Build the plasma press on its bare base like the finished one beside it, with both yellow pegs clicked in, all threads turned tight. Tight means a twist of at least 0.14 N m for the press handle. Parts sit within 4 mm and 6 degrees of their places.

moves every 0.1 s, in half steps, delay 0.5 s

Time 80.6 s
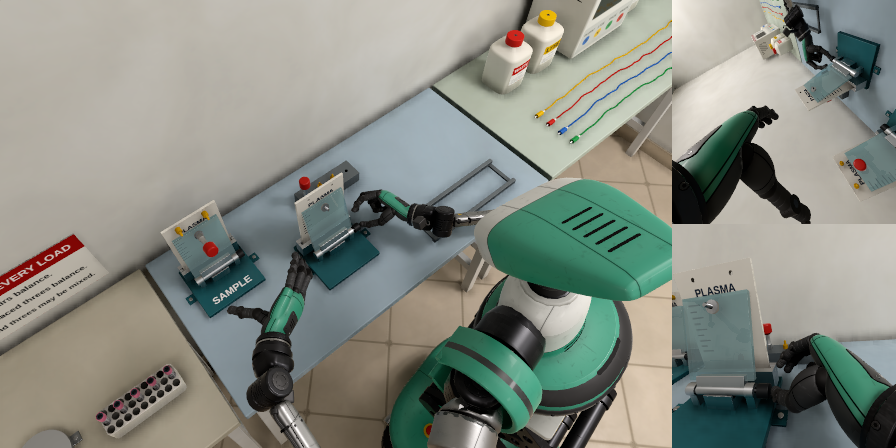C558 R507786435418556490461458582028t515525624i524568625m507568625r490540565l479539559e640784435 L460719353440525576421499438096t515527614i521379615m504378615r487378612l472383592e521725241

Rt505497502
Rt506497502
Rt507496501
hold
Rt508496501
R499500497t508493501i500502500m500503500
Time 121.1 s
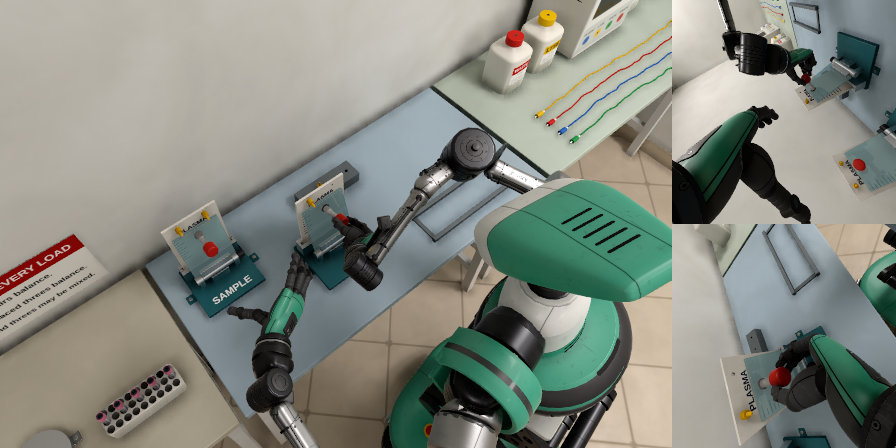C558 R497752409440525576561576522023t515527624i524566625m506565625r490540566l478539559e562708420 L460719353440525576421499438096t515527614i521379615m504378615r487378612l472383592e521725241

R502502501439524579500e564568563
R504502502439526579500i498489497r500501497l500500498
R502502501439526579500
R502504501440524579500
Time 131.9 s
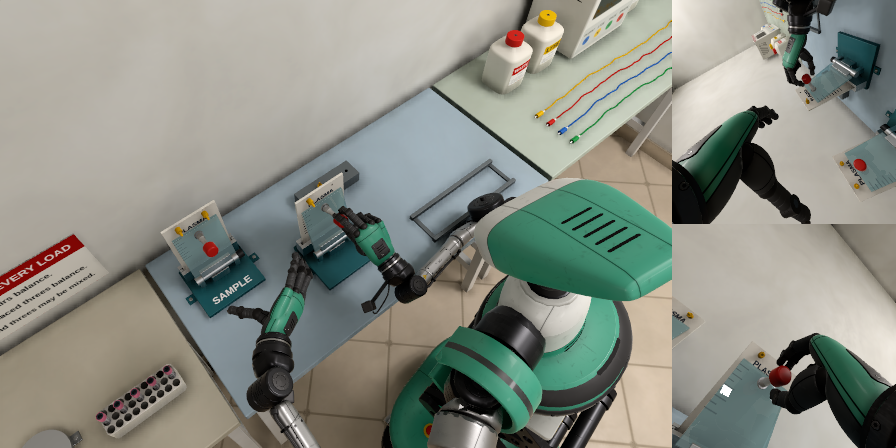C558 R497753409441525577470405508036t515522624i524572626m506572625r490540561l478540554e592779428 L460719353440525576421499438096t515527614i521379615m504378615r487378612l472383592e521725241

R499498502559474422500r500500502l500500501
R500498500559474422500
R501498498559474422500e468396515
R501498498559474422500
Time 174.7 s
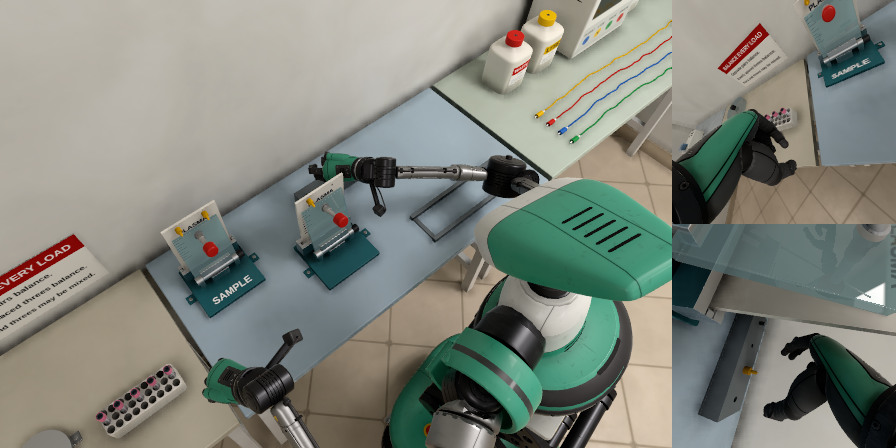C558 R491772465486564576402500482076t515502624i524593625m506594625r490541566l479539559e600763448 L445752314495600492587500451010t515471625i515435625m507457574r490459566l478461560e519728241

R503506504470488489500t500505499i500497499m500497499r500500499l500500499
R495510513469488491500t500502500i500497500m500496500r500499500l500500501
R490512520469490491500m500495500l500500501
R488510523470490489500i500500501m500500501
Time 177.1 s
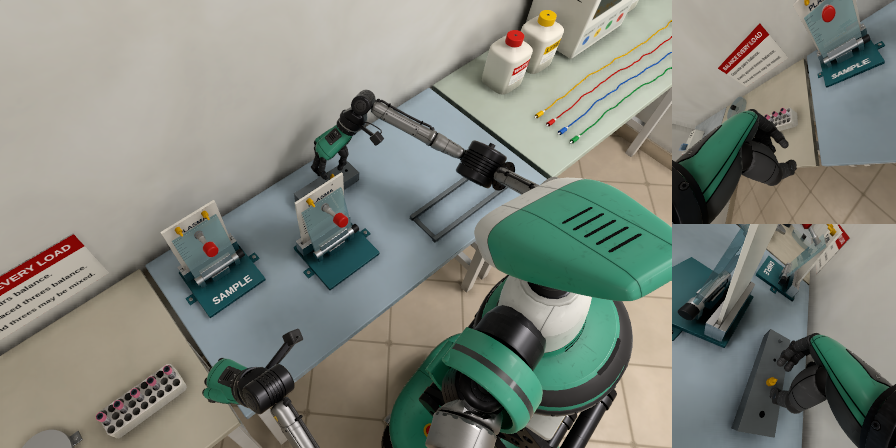C558 R489780469500600501412500452033t515523624i524571625m506571626r490540566l478539560e581746444 L445752313495600492587500451010t515471625i515435625m507457574r490459566l478461560e519728241

hold
hold
R500500500t500506500i500496500m500494499
hold
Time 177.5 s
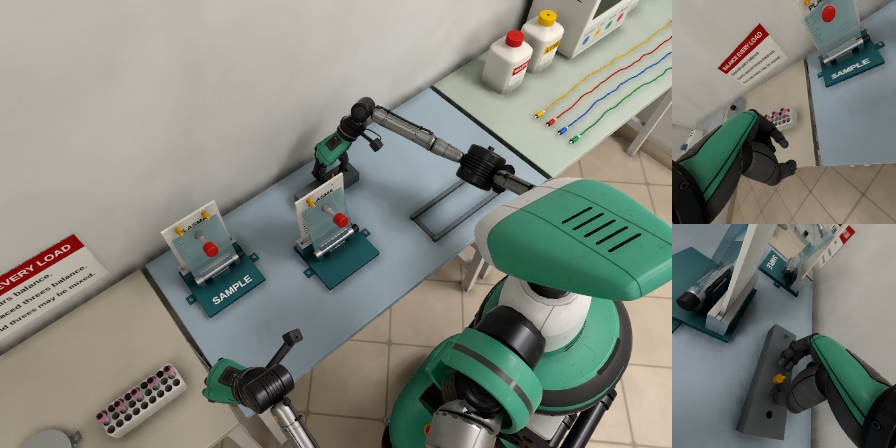C558 R489786469500600501412500452033t515523624i524571625m506571626r490540566l478539560e581749444 L445752314495600492587500451010t515471625i515435625m507457574r490459566l478461560e519728241

Rt500505500i500496500m500494500
Rt500505500i500496500m500495500
Rt500504500i500496500m500495500
Rt500504500i500496500m500495500
Rt500504500i500496500m500495500
Rt500505500i500496500m500495500
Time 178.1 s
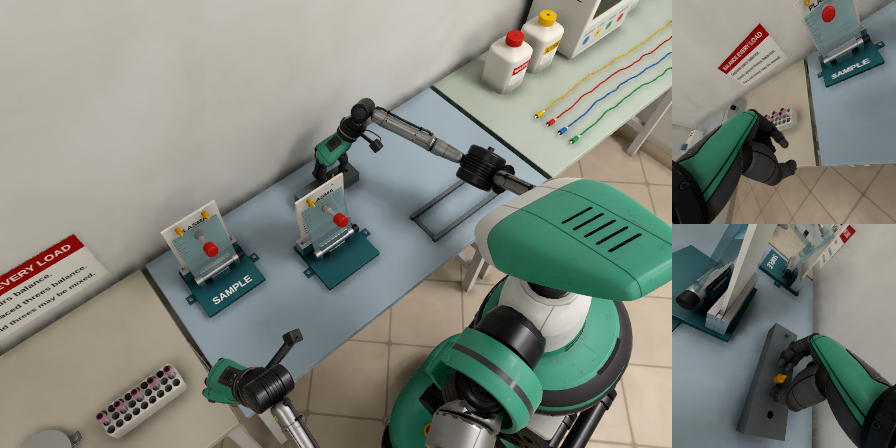C558 R489786469500600501412500452025t515527624i524568625m506567625r490540566l478539560e581749443 L445752314495600492587500451010t515471625i515435625m507457574r490459566l478461560e519728241

Rt500505500i500496500m500495500
Rt499500500i500496500m500500499
Rt500499499i500496500m500500499
Ri500495500
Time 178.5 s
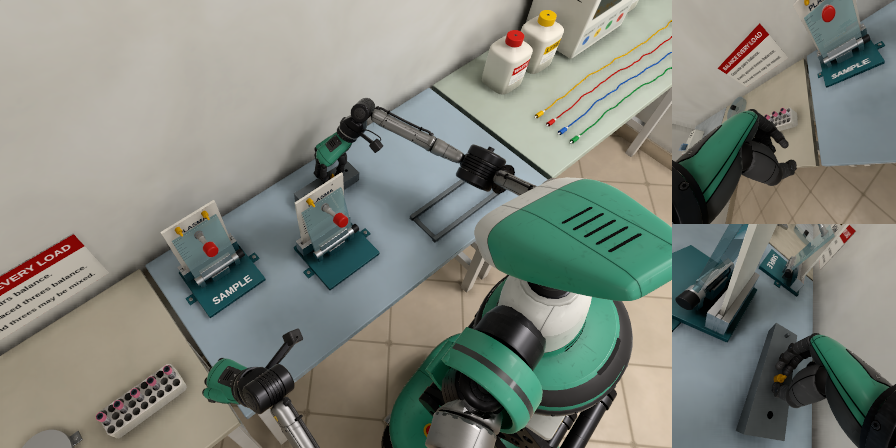C558 R489786469500600501412500452015t515532624i524563625m506561625r490540566l478539560e581749443 L445752314495600492587500451010t515471625i515435625m507457574r490459566l478461560e519728241

Ri500495500
Ri500495500
Rt500505499i499499499m500498499l500500499
Rt501509498i499499499m500497499r500500497l501500497
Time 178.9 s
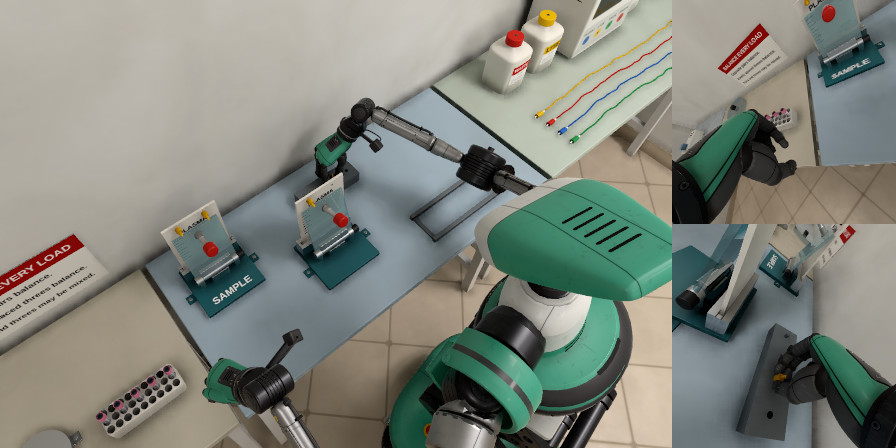C558 R489786469500600501412500452009t515534625i524559625m507558626r490540566l478539560e581749443 L445752314495600492587500451010t515471625i515435625m507457574r490459566l478461560e519728241

R500496500t501507498
R500492500t501507498i499497499r500500497l501500497
R500488500i499496498m499496498r500500497l500500498
R500484500t500507498r500500497l500500498
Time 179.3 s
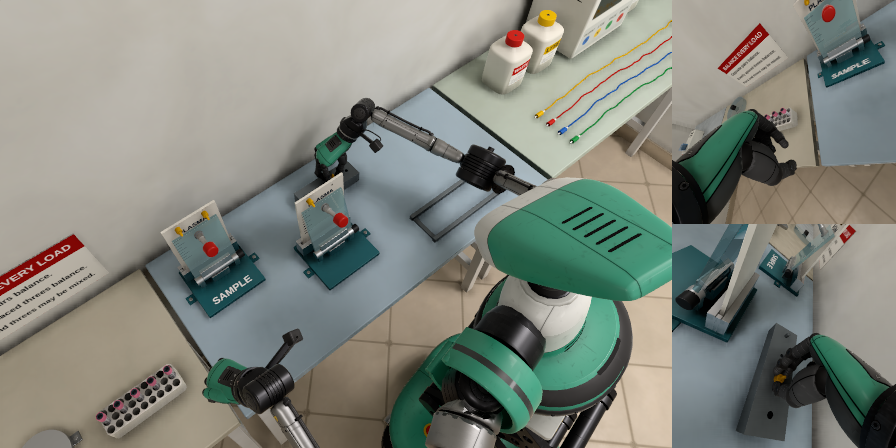C558 R489786469500600501412500452008t515533624i524554626m507558625r490540566l478539560e581749443 L445752314495600492587500451010t515471625i515435625m507457574r490459566l478461560e519728241

R500486500r500500497l501501498
Rr500500497l501501498
Rt501507498l500501498
Rr500501498l500500498
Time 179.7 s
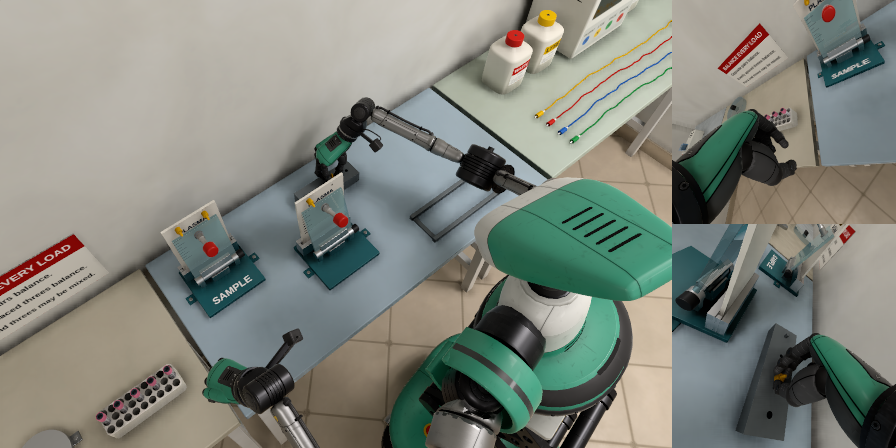C558 R489786469500600501412500452006t515535624i524555626m507558625r490540563l479539557e581749443 L445752314495600492587500451010t515471625i515435625m507457574r490459566l478461560e519728241

hold
R501486498503502504500r500501498l500501498
R503466495508504511500
R506444492512506520500
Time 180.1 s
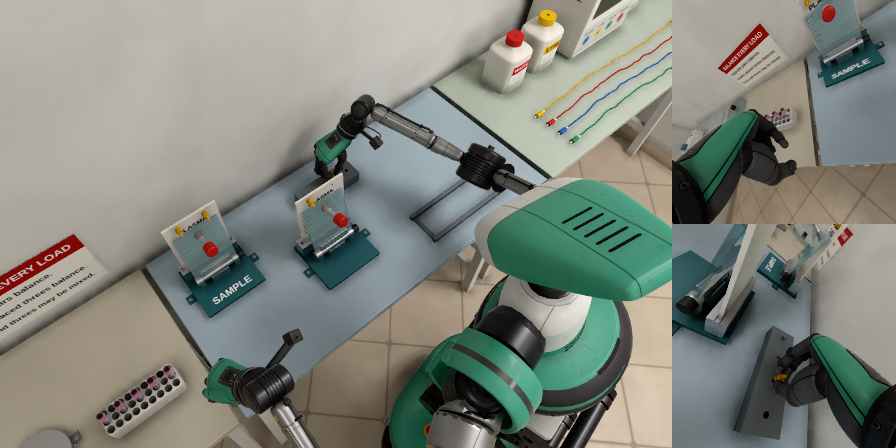C558 R489783469500600501412500452006t515535624i524555625m506557625r490540560l479540554e581748444 L445752314495600492587500451010t515471625i515435625m507457574r490459566l478461560e519728241

R509426487516508526500r499502499e556526527
R509418482519510528500
R509418478519510528500t501509497i499495498m500495498
R510416476518510530500t501510497
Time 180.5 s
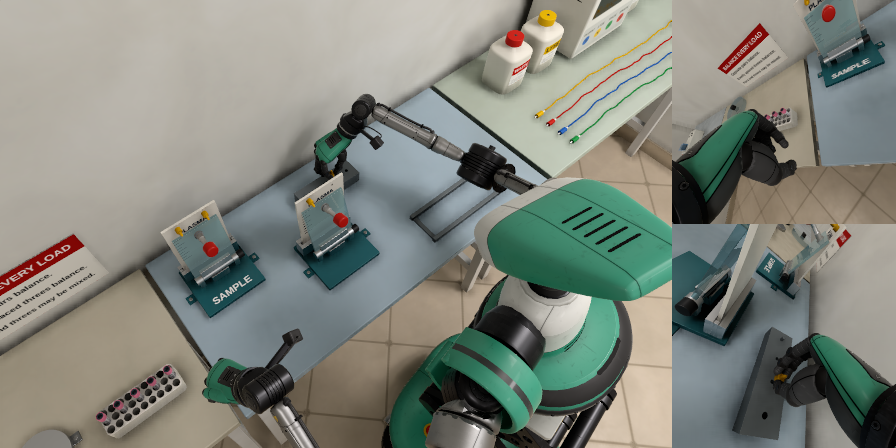C558 R489781468498600503412499453006t515535624i524555625m506557625r490541557l479541551e582748444 L445752314495600492587500451010t515471625i515435625m507457574r490459566l478461560e519728241

R510418472518510530500t501511497
R512420468518510530500t500509497
R514424464518510530500t500507498i499496499m500496498
R515426458519510528500
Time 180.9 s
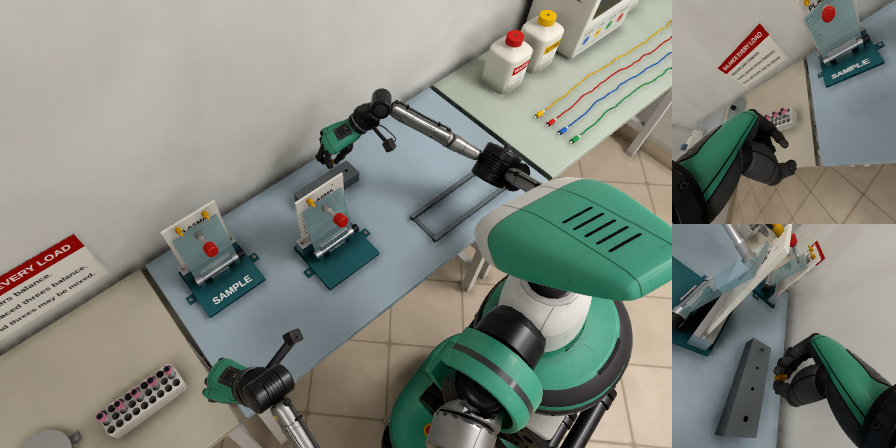C558 R490765466479596517410488458006t515535624i524555625m506557625r490542556l478541551e593754449 L445752314495600492587500451010t515471625i515435625m507457574r490459566l478461560e519728241

R514428456519510528500
R514432451519510528500t500508497
R517438446519510528500t500507498
R517444441519510528500
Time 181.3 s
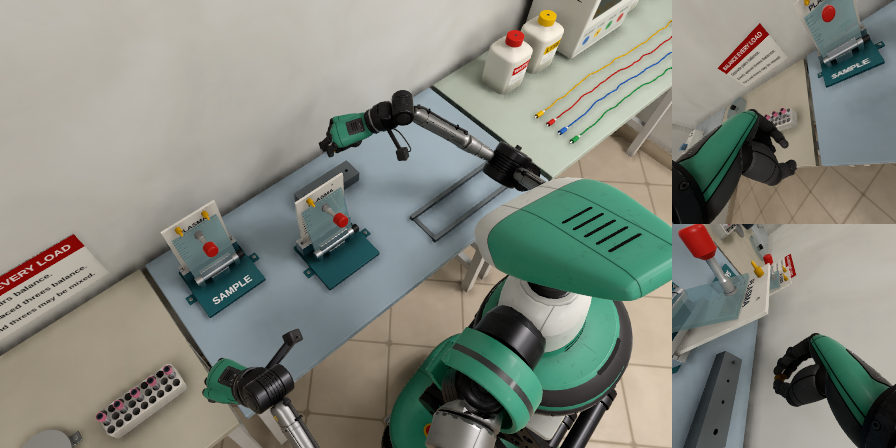C558 R492747460460586532411473462005t515536624i524555625m506557625r490543556l478541551e601757452 L445752314495600492587500451010t515471625i515435625m507457574r490459566l478461560e519728241

R517452437519510528500
R516462430519510528500t501509497
R517474423520510531500t501511497i499495498m500495498
R516498422521510529500
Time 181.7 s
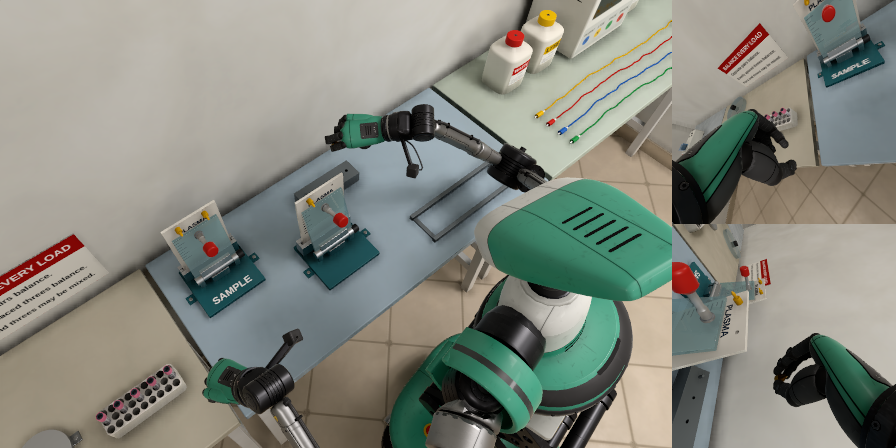C558 R495732451447570548416460464005t515535624i524555625m506557625r490543556l478541551e604759452 L445752314495600492587500451010t515471625i515435625m507457574r490459566l478461560e519728241

R513526428519512528500m500494498
R505550444518512530500
R497570462520512531500
R492580480521510529500e548564451
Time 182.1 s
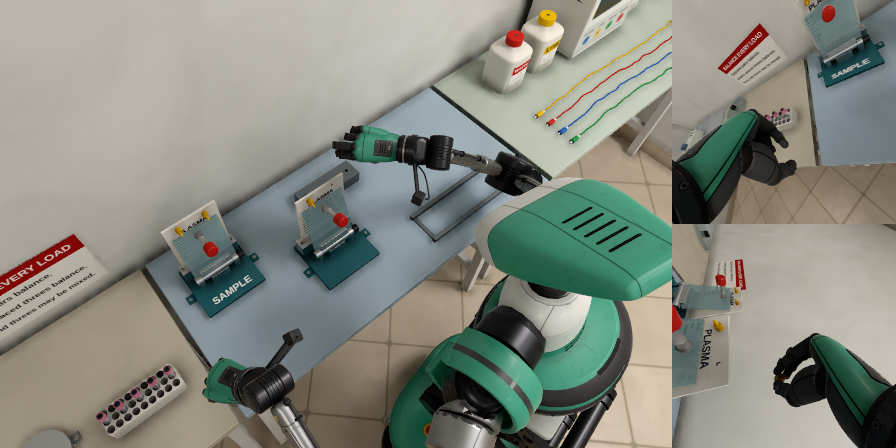C558 R498721437438549561423448464005t515535624i524554625m506557625r490543556l478541551e603763449 L445752314495600492587500451010t515471625i515435625m507457574r490459566l478461560e519728241

R488582494520510526500e548552455
R487574502517510523500e537538459
R489556503513508518500
R494534503510504512500
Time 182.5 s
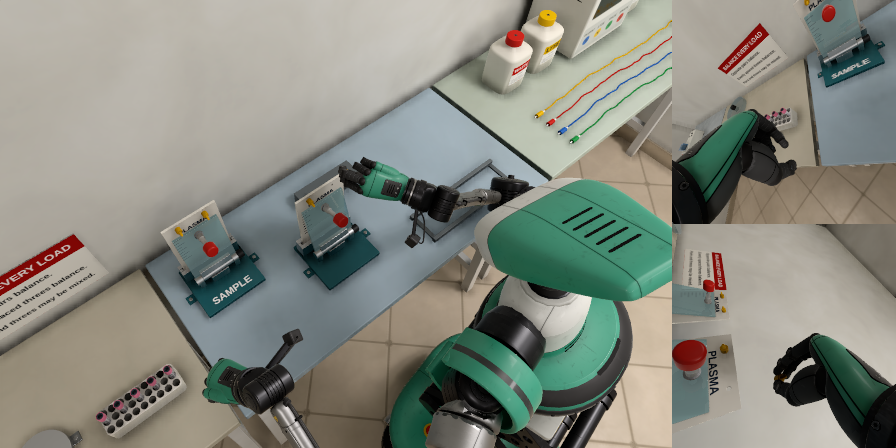C558 R500727423435525571433436461005t515536624i524554625m507557625r490543556l478541551e604775440 L445752313495600492587500451010t515471625i515435625m507457574r490459566l478461560e519728241

R496514503t501507498i499497499m499496498
R499502502
hold
Rt500507498m500496498
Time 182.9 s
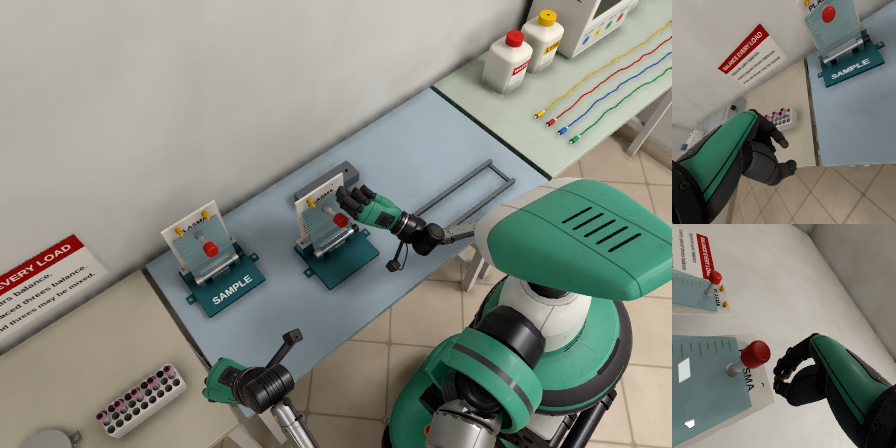C558 R498741422437506577442431458005t515536624i524554625m507557625r490543556l478541551e613787430 L445751314495600492587500451010t515471625i515435625m507457574r490459566l478461560e519729241

hold
R501498503
R496498507
R491500513498502499500
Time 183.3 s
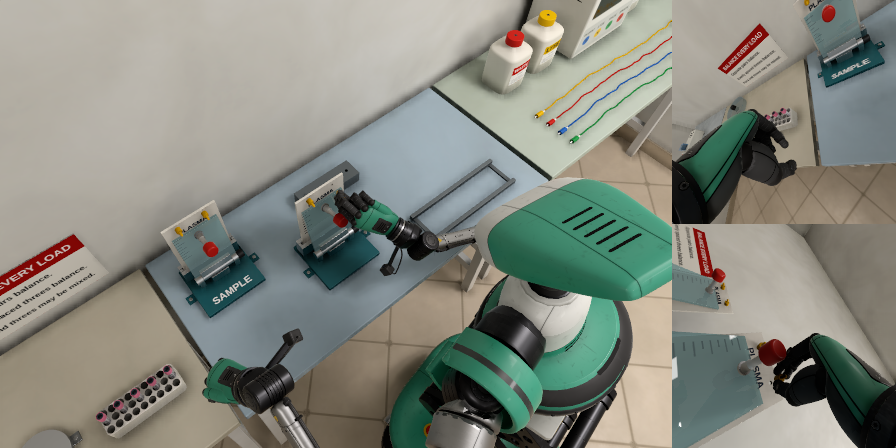C558 R497746422438499579445429456005t515535624i524555625m506557625r490543556l478541551e615788428 L445752314495600492587500451010t515471625i515435625m507457574r490459566l478461560e519728241

R490500515
R491500513498502499500
R493500510
R494500508
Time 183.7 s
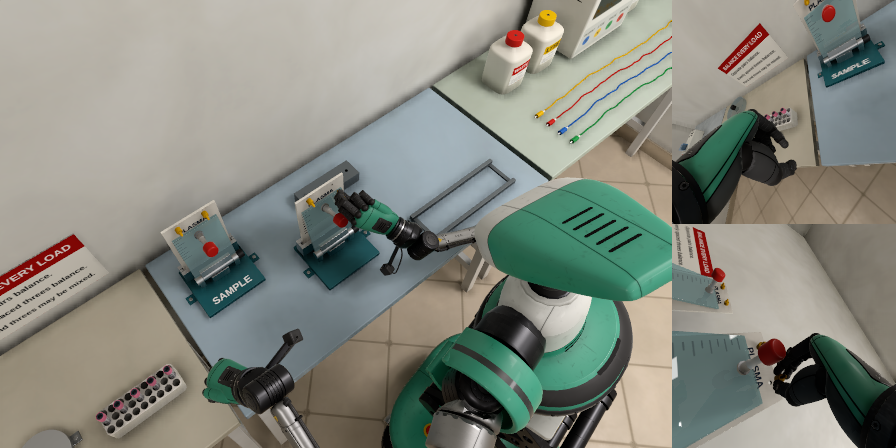C558 R497746422438499579445429456005t515535624i524555625m506557625r490543556l478541551e615788428 L445752313495600492587500451010t515471625i515435625m507457574r490459566l478461560e519728241

R495500506
R497500505
hold
hold
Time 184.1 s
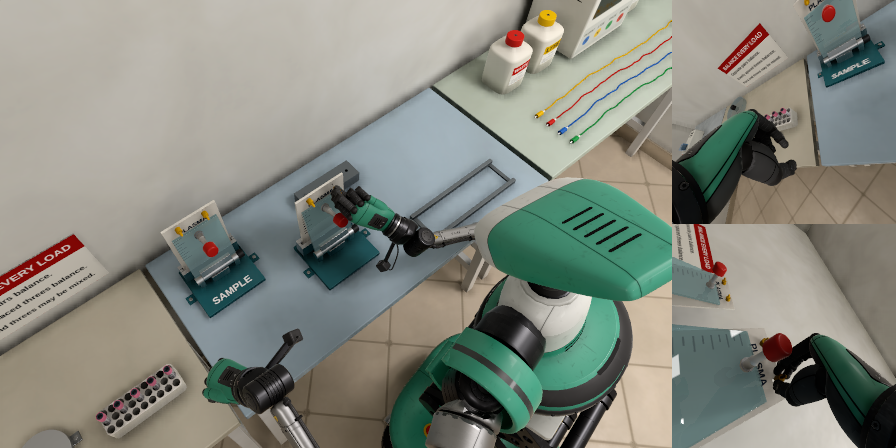C558 R495746425439500579444429457005t515535624i524555625m506557625r490543556l478541551e614788428 L445752314495600492587500451010t515471625i515435625m507457574r490459566l478461560e519728241

R499498502
hold
R499500502t500509497i499495498m500495498
R497500505t500514495i498493497m500493497
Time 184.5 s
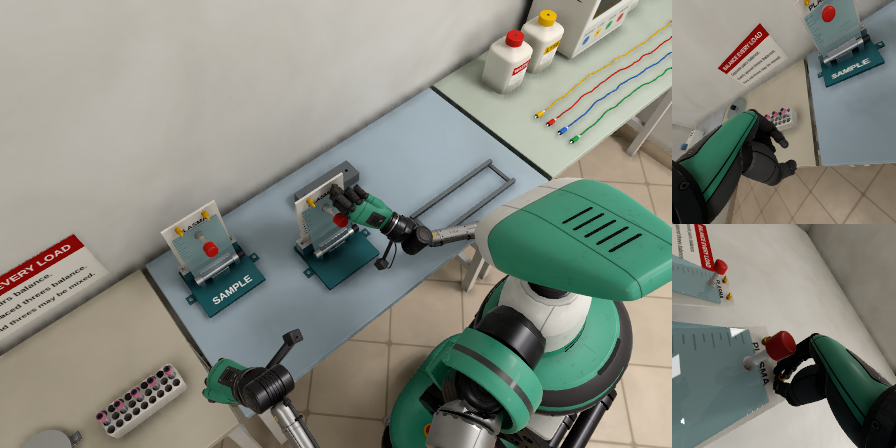C558 R494746427439501579444429457005t515535624i524555625m506557625r490543556l478541551e613788428 L445752313495600492587500451010t515471625i515435625m507457574r490459566l478461560e519728241

R494500508t501516494i498492497m500492496
R492500511t501518494i498491497m500491496
R491500513t502519493i498491496m499490495
R489502517
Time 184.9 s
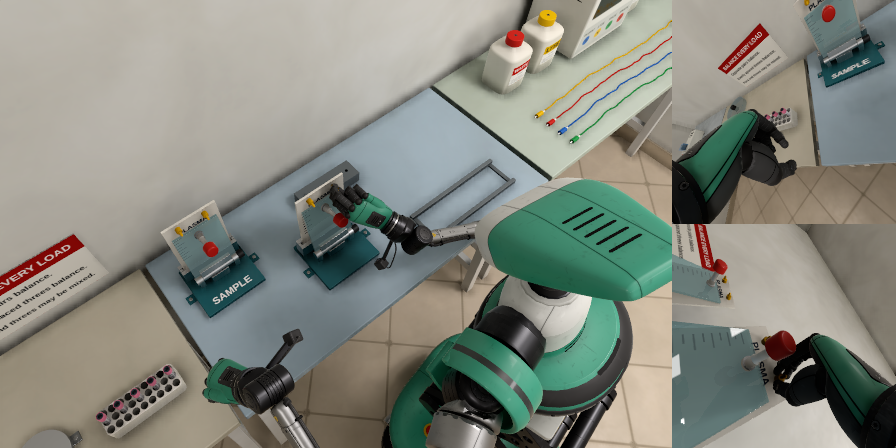C558 R494746427439501579444429457005t515535624i524555625m506557625r490543556l478541551e613788428 L445752313495600492587500451010t515471625i515435625m507457574r490459566l478461560e519728241

R488502519
R487502520
R487502520
R485502524m500492496
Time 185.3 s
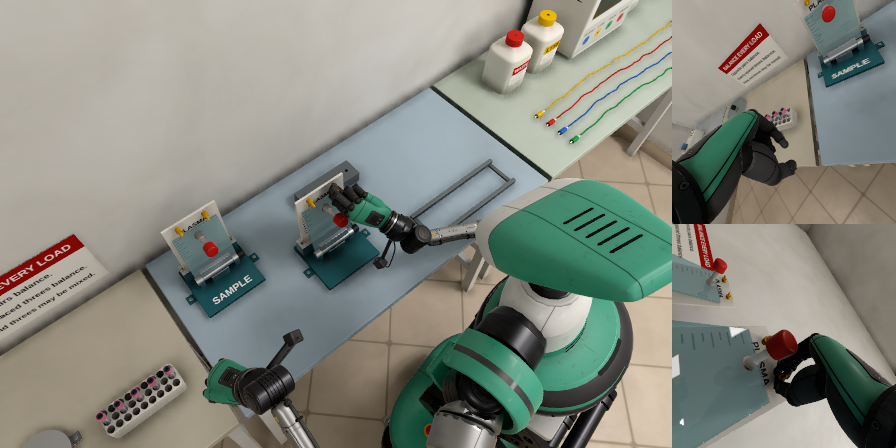C558 R493746427439500579444429457004t515536624i524554625m507557625r490543556l478541551e613788429 L445751313495600493587500451010t515471625i515435625m507457574r490459566l478461560e519728241

R482502527
R497502505
hold
hold
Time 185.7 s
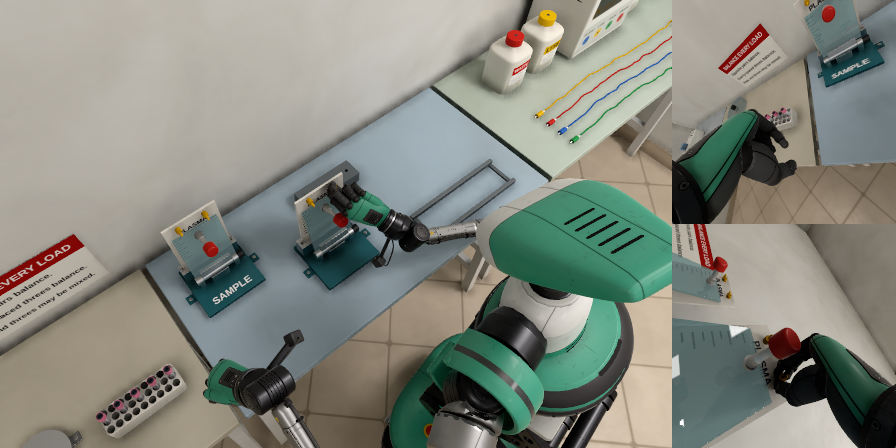C558 R492746428439500579444429457003t515536624i523553624m505556624r490543556l478541551e612787429 L445751313495600493587501451010t515471625i515435625m507457574r490459566l478461560e519728241

hold
hold
hold
R497500505t502512496i499495498m500494498
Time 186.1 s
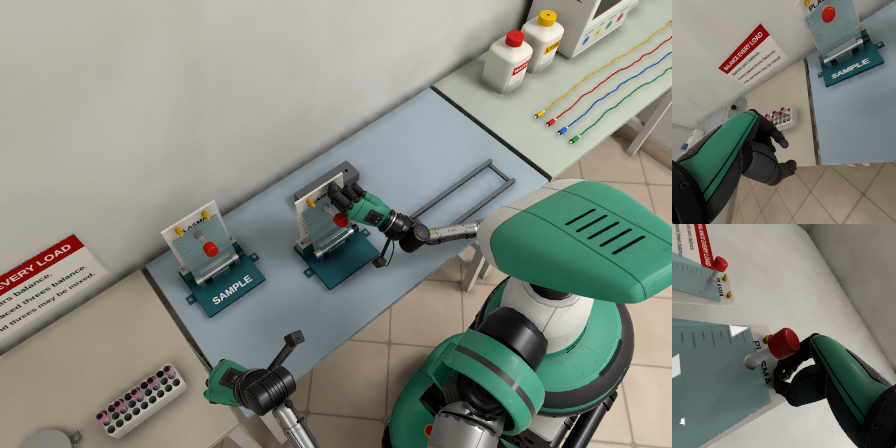C558 R492746428439501580444429458004t515536624i523553624m505557624r490543556l478541551e612787428 L445751313495600493587500451010t515471625i515435625m507457574r490459566l478461560e519728241

R501500503t500503499i500499499m500499499
R503500499t500499500i500501500m500501500
R505500496t500498500i500501500m500501500
R506500492t500498500i500501500m500502500
R506500492i500501500
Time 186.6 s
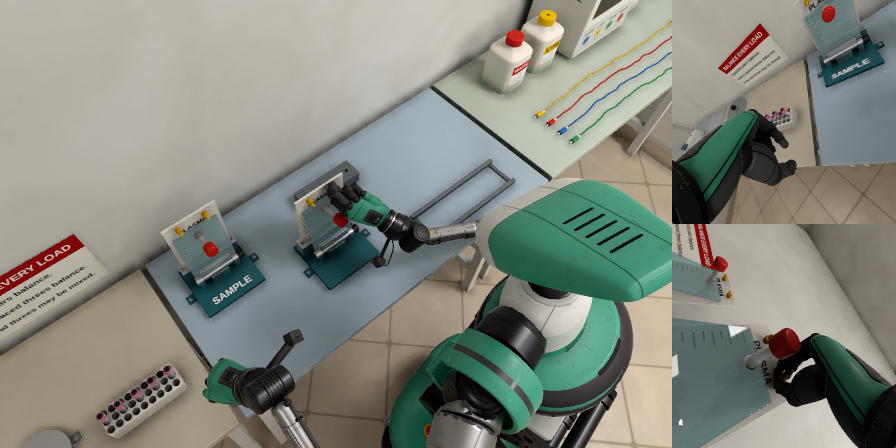C558 R492746428439500579444429457004t515536624i523553624m505557624r490543556l478541551e612788428 L445751313495600493587500451010t515471625i515435625m507457574r490459566l478461560e519728241

R505500496t500499500m500502500
Ri499501500m500501500
Rm500499500
hold
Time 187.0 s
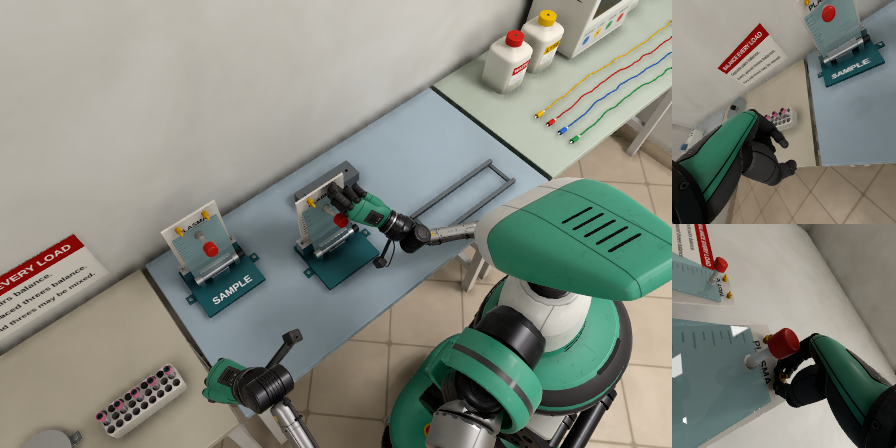C558 R493746427439501579444429457008t515534624i524555625m505559624r490543556l478541551e613788428 L445752314495600492587500451010t515471625i515435625m507457574r490459566l478461560e519728241

Rt500501501i501499501m501500501r500498510l501498509
Rt500503501i501497501m501497501
Rt500504500i500496500
Rt500506500i500494500m501500500l500500502
Rt500502499i500498499m500498499
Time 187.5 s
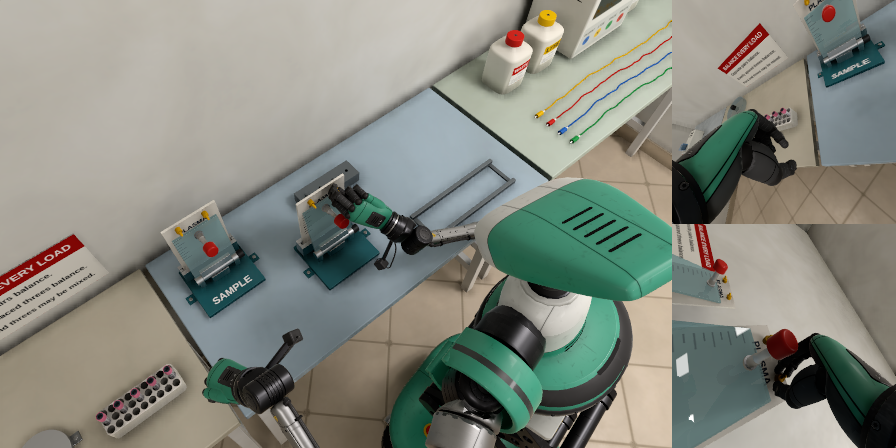C558 R494746427439501579444429457010t515533624i523557625m505560624r490543556l478541551e613788428 L445752314495600492587500451010t515471625i515435625m507457574r490459566l478461560e519728241

Rt501506498i499496498m500496498r500500499l500500499
Rt501508497m499494498r500500497l501500497
R498498504t501506498i499498499m500496498
R496498507i499498499m500496498r500500497l501500497
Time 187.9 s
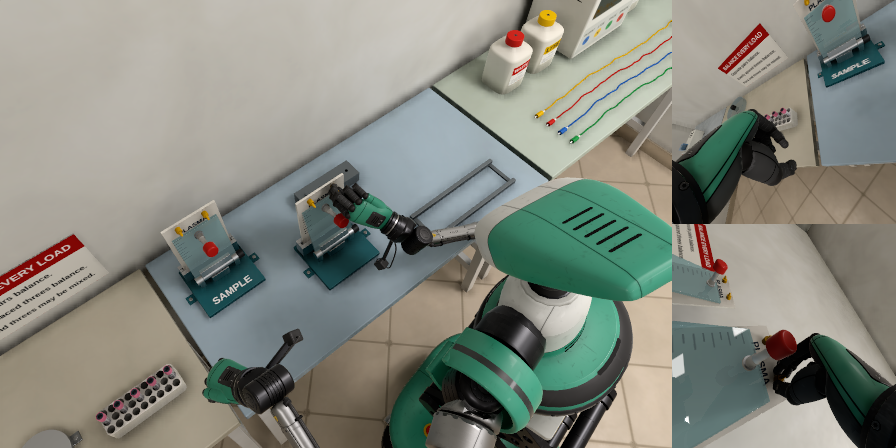C558 R494746427439500579444429457007t515535625i524555626m506559626r490541566l479539560e613788428 L445752313495600492587500451010t515471625i515435625m507457574r490459566l478461560e519728241

R494500508r500500497
R493500510t501507498l500500498
R492500511t501508498r500500497l500500498
R491500513t501509498i499497500m499496499l500501498
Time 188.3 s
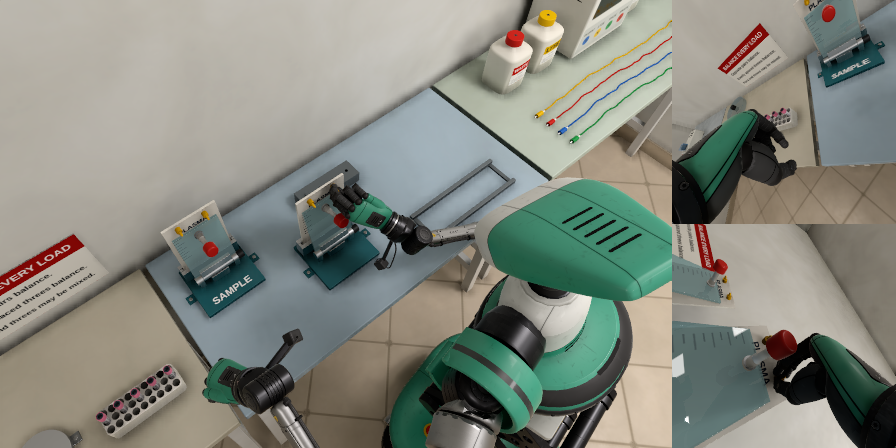C558 R494746427439501579444429457004t515537624i524553625m506559625r490541564l479539558e613788428 L445752313495600492587500451010t515471625i515435625m507457574r490459566l478461560e519728241

R489500517i499497499r500501497l501501498
R488500519m500496499l500501498
R487500520t501509497i500498499r500501498l500501498
R485500524i500497499
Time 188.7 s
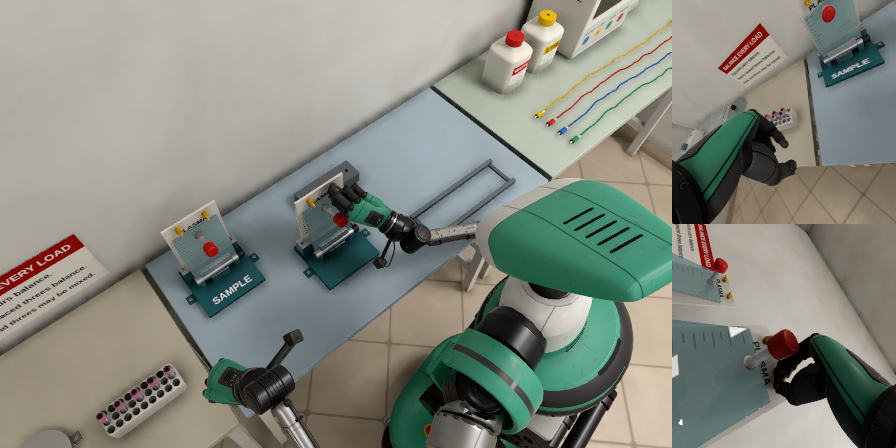C558 R493746427439500579444429457005t515536624i524553625m507558625r490540561l479539555e613788428 L445751313495600493587500451010t515471625i515435625m507457574r490459566l478461560e519728241

R483500527
R480500530i499497499r500501499l500501499
R497502505500500500500
hold
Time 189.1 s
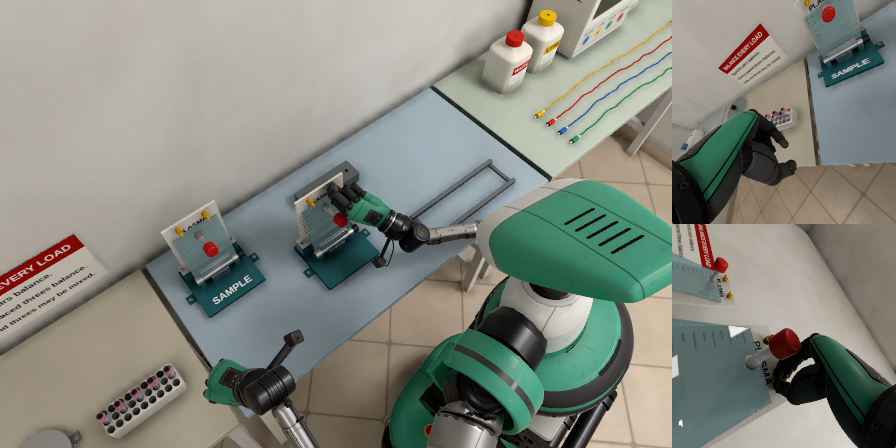C558 R492746428439501579444429457004t515536624i523553625m506558625r490541557l479541552e612788428 L445751313495600493587501451010t515471625i515435625m507457574r490459566l478461560e519728241

R494502508
hold
hold
hold
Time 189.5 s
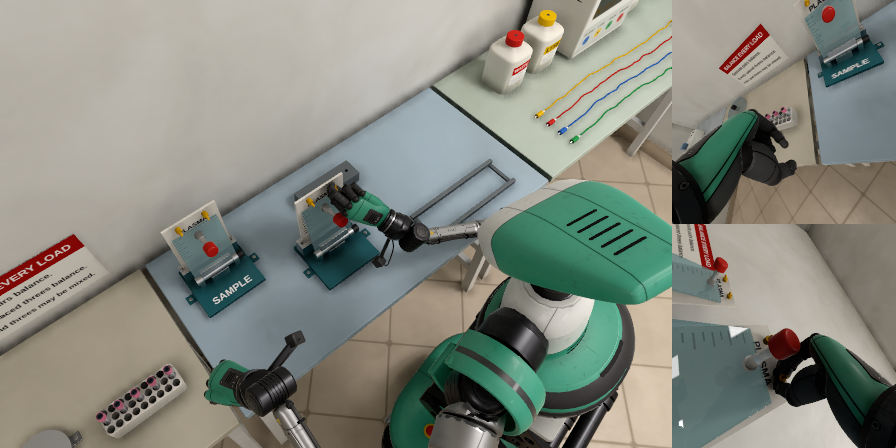C558 R492746428439501579444429458004t515535624i524552625m506558625r490542556l478542551e612788428 L446751313495600493587501451010t515471625i515435625m507457574r490459566l478461560e519728241

R503500499t500505499i500499499m500498499
R513498489t500501500i500499500m500499500
R528496476t500499500i500501500m500501500
R547488470t500498500m500501500
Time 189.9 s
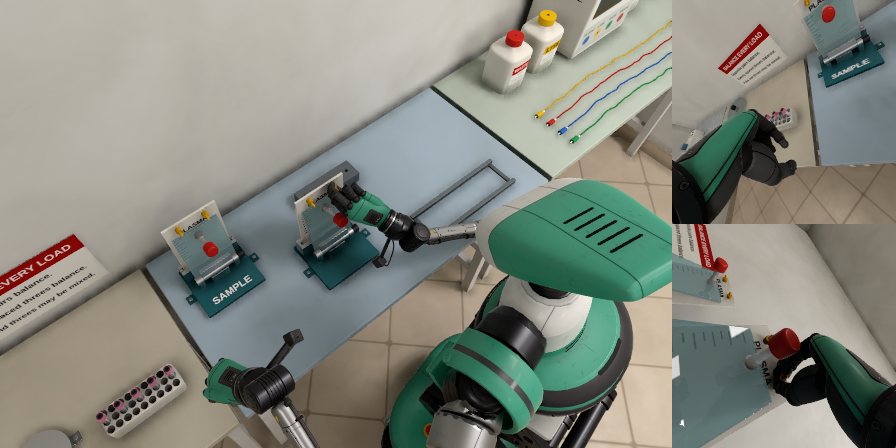C558 R492746428439501579444429457004t515536624i523552625m506558625r490542556l478542551e612788428 L445751313495600493587500451010t515471625i515435625m507457574r490459566l478461560e519728241

R566472494t500497500i499502500m500502500
R577458525t500494500i500510500m500506500r500498502l500499501e560484536
R576452549t500489500i500516500m500511500r500498506l501498505e564470549
R569450563500502500500t500487500i500517500m500513500r500499506l500499504e568460551
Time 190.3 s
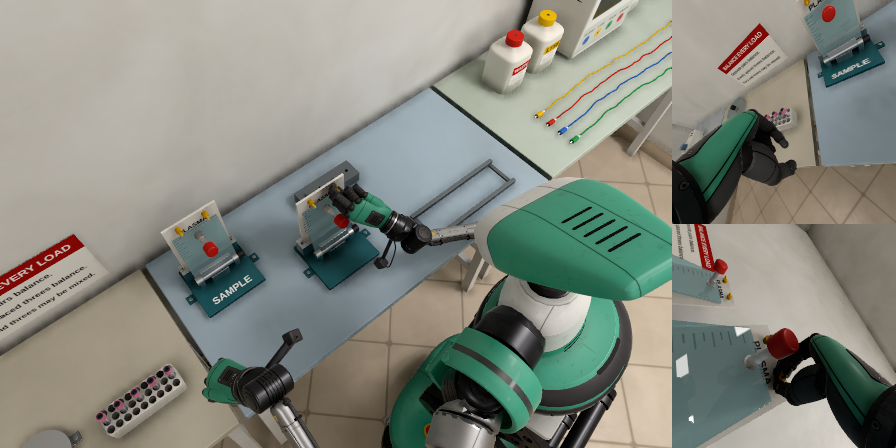C558 R494746426439501579444429457006t515535624i524553625m506559625r490542556l478542551e613788428 L445752314496600492587500451010t515471625i515435625m507457574r490459566l478461560e519728241

R563448569t500491500m500508500r500500504l501498504e569450550
R561448573m500504500r500500502l501498503e572442549
R558452575r500500502l501499504e576436544
R555452576r500500502e578428536
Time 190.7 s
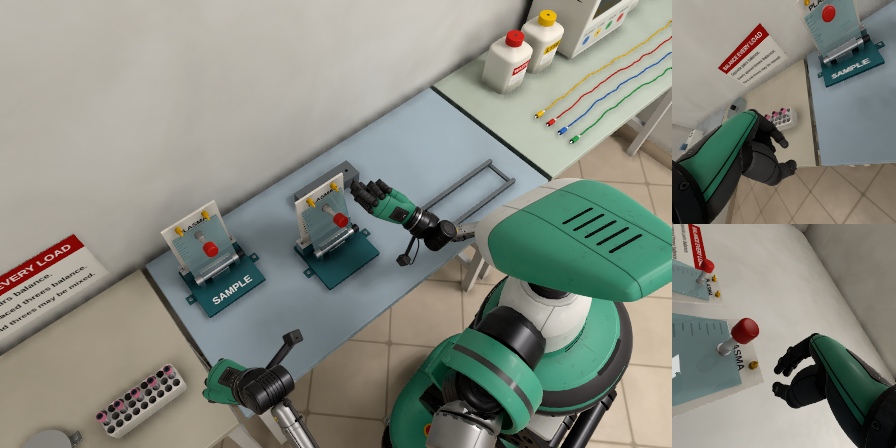C558 R508739427439501579444429457016t515531624i523559625m506563625r490541557l478541552e623788431 L445752313495600493587500451010t515471625i515435625m507457574r490459566l478461560e519728241

R554450578r500500502e580420528
R553452580r500500502e578418518
R551454576e575418508
R546456571
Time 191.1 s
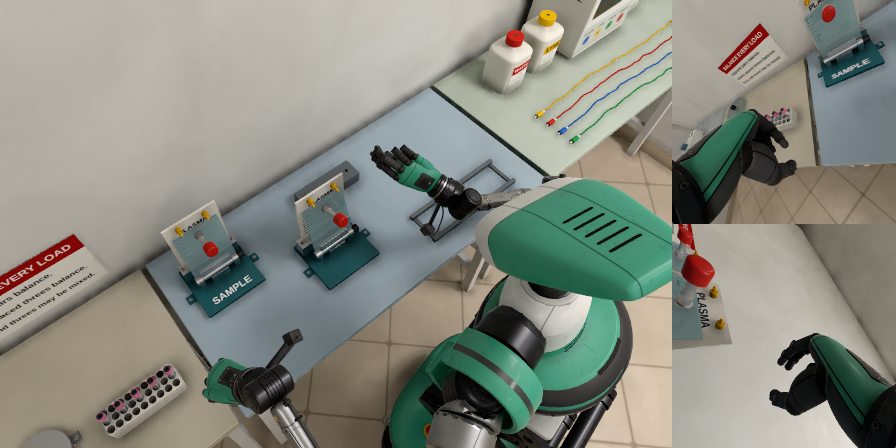C558 R522728443439501579444429457038t515520624i523573625m506574625r490540563l479539557e638777442 L445752313495600493587500451010t515471625i515435625m507457574r490459566l478461560e519728241

R538462556
R528474537
R515484519
R505494507
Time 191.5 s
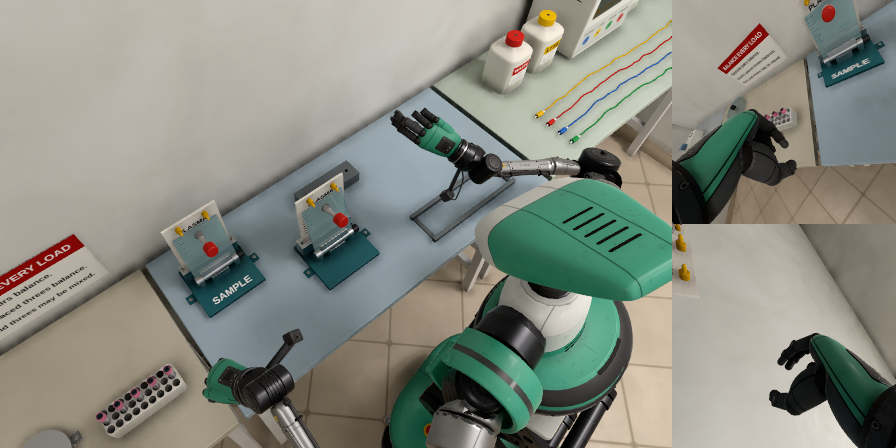C558 R534718460439501579444429457039t515520624i523573625m506574625r490540565l479539559e656760448 L445752314495600492587500451010t515471625i515435625m507457574r490459566l478461560e519728241

hold
hold
hold
hold
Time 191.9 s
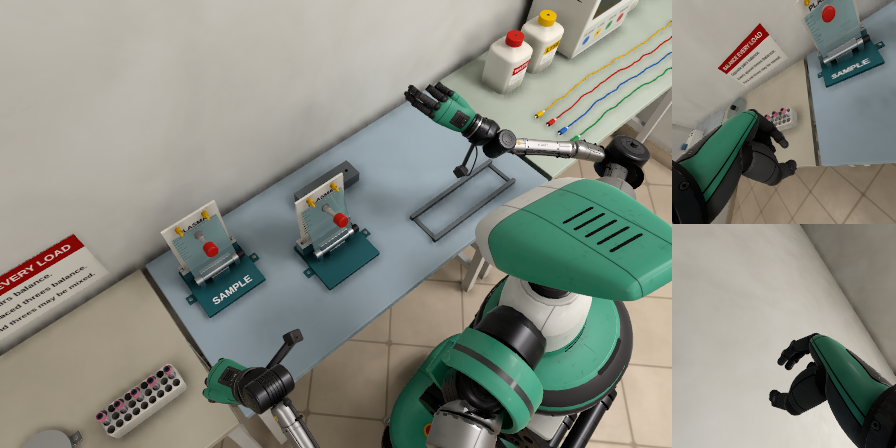C558 R541711470439501579444429457039t515520624i523573625m506574625r490540566l479539559e667748447 L445752313495600492587500451010t515471625i515435625m507457574r490459566l478461560e519728241

hold
hold
hold
hold
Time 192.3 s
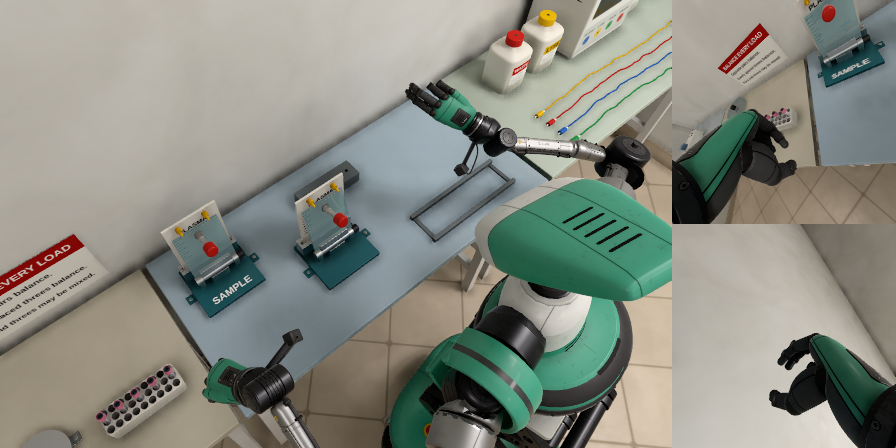C558 R541711470439501579444429458039t515520624i523573625m506574625r490540566l479539559e667748447 L445752314495600492587500451010t515471625i515435625m507457574r490459566l478461560e519728241

hold
hold
hold
hold
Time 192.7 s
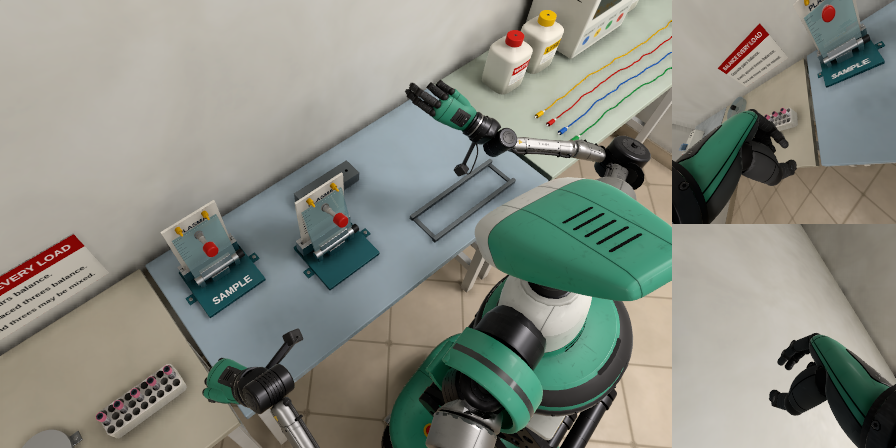C558 R541711470439501579444429458039t515520624i523573625m506574625r490540566l479539559e667748447 L445752314495600492587500451010t515471625i515435625m507457574r490459566l478461560e519728241

hold
hold
hold
hold
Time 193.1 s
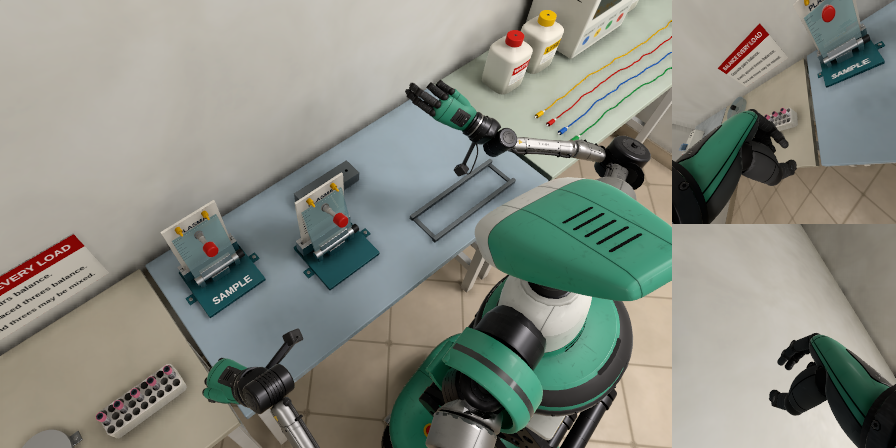C558 R541711470439501579444429458039t515520624i523573625m506574625r490540566l479539559e667748447 L445752314495600492587500451010t515471625i515435625m507457574r490459566l478461560e519728241

done
